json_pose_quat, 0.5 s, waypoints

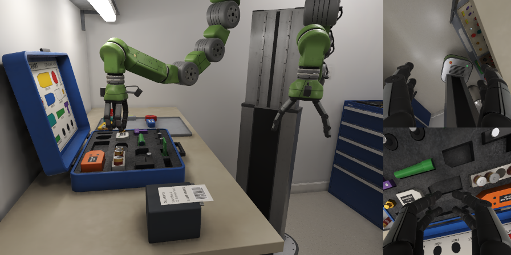R 581 -341 982, 1 0 -100, 86 50 1, 19, tips 19 -17 147, 18 18 147, -18 18 147, -18 -18 147. L 369 229 1026, 0 0 -100, 19 -98 0, 126, tips 18 74 147, 18 -74 147, -18 -74 147, -18 74 147. Base. Camera 1199 364 1225, -82 -52 -26, -54 84 3
{"right": {"position": [0.581, -0.341, 0.982], "rotation": [0.004, 0.498, 0.867, 0.001], "gripper": 0.019, "thumb": [0.019, -0.017, 0.147], "index": [0.018, 0.018, 0.147], "middle": [-0.018, 0.018, 0.147], "ring": [-0.018, -0.018, 0.147]}, "left": {"position": [0.369, 0.229, 1.026], "rotation": [0.000, -0.995, -0.096, 0.000], "gripper": 0.126, "thumb": [0.018, 0.074, 0.147], "index": [0.018, -0.074, 0.147], "middle": [-0.018, -0.074, 0.147], "ring": [-0.018, 0.074, 0.147]}, "base": [0.000, 0.000, 0.000]}

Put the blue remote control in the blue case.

{"right": {"position": [0.442, -0.456, 0.973], "rotation": [-0.003, 0.662, 0.749, -0.003], "index": [0.018, 0.017, 0.147], "middle": [-0.018, 0.018, 0.146], "ring": [-0.018, -0.017, 0.147]}, "left": {"position": [0.370, 0.230, 1.026], "rotation": [0.001, -0.995, -0.096, 0.000]}}
